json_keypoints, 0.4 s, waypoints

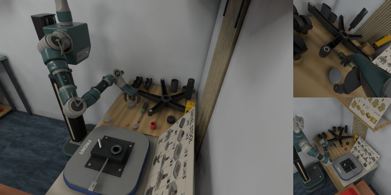R 426 13 771, 1 0 -100, 100 8 1, 67, tips 15 6 124, 24 87 125, 6 88 125, -10 41 65, -22 39 58. Base. Camera 741 -842 1429, -20 80 -57, 97 25 2
{"arm": {"points": [425.1, 13.3, 890.8, 382.6, 9.7, 770.6, 469.0, 17.0, 771.1], "thumb": [15.1, 5.7, 124.3], "index": [24.1, 87.3, 125.4], "middle": [6.4, 87.7, 125.3], "ring": [-9.6, 40.5, 65.2], "little": [-21.7, 39.5, 58.1]}, "base": [0.0, 0.0, 0.000]}

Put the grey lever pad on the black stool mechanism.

{"arm": {"points": [454.9, -53.9, 927.3, 413.8, -54.3, 806.6, 500.3, -54.8, 808.1], "thumb": [15.2, 5.2, 124.3], "index": [24.1, 87.5, 125.3], "middle": [6.4, 87.9, 125.3], "ring": [-9.6, 40.5, 66.2], "little": [-20.7, 39.5, 59.7]}, "base": [-0.1, -0.2, 0.000]}
